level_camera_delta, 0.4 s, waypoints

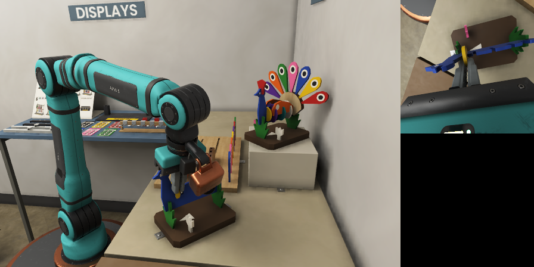R -69 365 609, -14 97 21, 84 0 54, 5. Camera 1351, -1 35 94, 100 4 0

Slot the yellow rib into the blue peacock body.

R499525500500500499496
